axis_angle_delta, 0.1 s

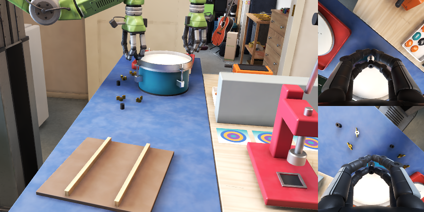R 445 -90 145, 0 0 -100, -59 81 0, 0, tips 18 -5 146, 18 8 146, -18 13 146, -18 -13 146. L 671 78 146, 0 0 -100, 59 -81 0, 0, tips 18 6 146, 18 -7 146, -18 -13 147, -18 13 147. Base. Camera 625 -1258 459, -6 92 -40, 100 8 4

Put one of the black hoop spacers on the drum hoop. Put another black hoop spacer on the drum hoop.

right position: 0.0 0.0 0.0; thumb: 0.0 0.2 -0.1; index: 0.0 -0.3 -0.2; middle: 0.0 -0.5 -0.2; ring: 0.0 0.5 -0.2
left position: 0.0 0.0 0.0; thumb: 0.0 -0.3 -0.2; index: 0.0 0.3 -0.1; middle: 0.0 0.6 -0.2; ring: 0.0 -0.6 -0.2
